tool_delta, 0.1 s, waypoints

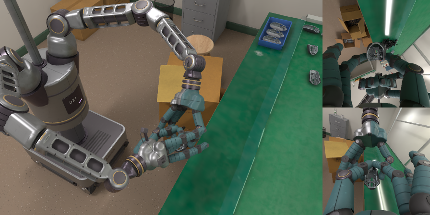R 60 956 679, 68 16 72, 71 -39 -59, 0, tips 0 -26 230, 37 124 232, 0 -2 230, -37 124 232. L 81 1036 690, -15 71 -69, 73 -38 -56, 58, tips 0 46 231, 37 -125 232, 0 -40 233, -37 -124 232. Camera 1254, -1 76 65, 100 2 0

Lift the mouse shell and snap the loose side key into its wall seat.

R493500509499500500500t500516494i500501500m500476486r500501500 L495497495503498504486t500478494i500500500m500532490
